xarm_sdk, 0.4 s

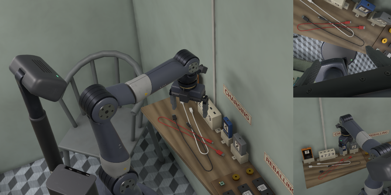R 347 -159 224, 0 0 -100, 0 -100 0, 110. Base. Camera -796 -705 1475, 62 39 -68, 44 -89 -11
arm.set_servo_cartesian([347.4, -159.0, 223.6, 180.0, 0.0, 0.0])
arm.set_gripper_position(850)
base.move(0.0, 0.0, 0.0)

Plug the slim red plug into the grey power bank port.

arm.set_servo_cartesian([347.5, -158.8, 189.5, 180.0, 0.0, 0.0])
base.move(-0.2, -0.1, 0.0)
